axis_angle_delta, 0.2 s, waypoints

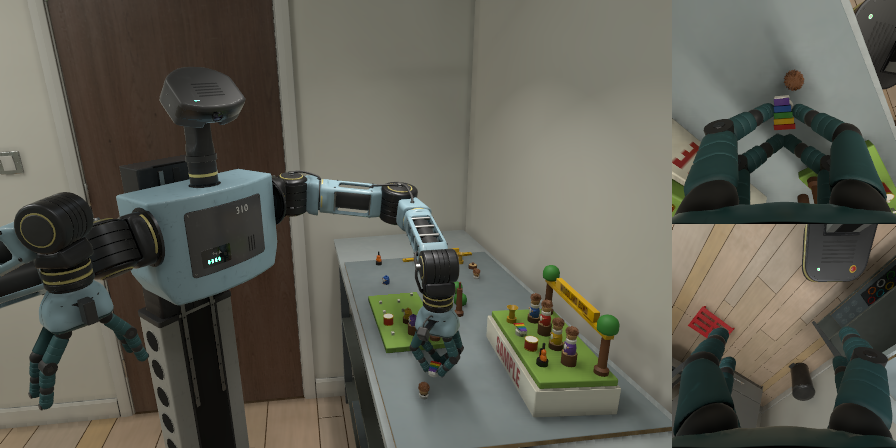R 280 -370 270, 0 0 -100, 0 100 0, 112, tips 19 -66 131, 19 66 131, -19 66 131, -19 -66 131. L 523 194 69, 1 0 -100, -99 -15 -1, 16, tips 18 15 130, 19 -17 130, -19 -6 127, -19 6 127. Base. Camera 926 -560 652, -63 71 -30, 76 65 -5

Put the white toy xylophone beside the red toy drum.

right position: 0.0 0.0 0.0; rotation: -0.60 -0.80 0.03 0.1; thumb: 0.0 0.0 0.0; index: 0.0 0.0 0.0; middle: 0.0 0.0 0.0; ring: 0.0 0.0 0.0
left position: -10.2 -4.2 1.4; rotation: 0.02 1.00 0.06 0.6; gripper: 0.1; thumb: 0.0 -1.2 -0.5; index: 0.0 2.2 -1.0; middle: 0.0 1.0 -0.6; ring: 0.0 -1.0 -0.5
base: 0.0 0.0 0.0
